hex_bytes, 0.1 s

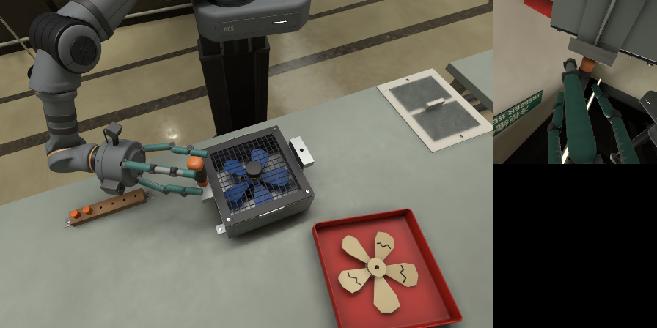R -125 512 277, 98 1 -18, 8 87 49, 80. Base. Camera 687, -4 86 50, 100 4 0

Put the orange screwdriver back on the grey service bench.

800800800800800800605800800800
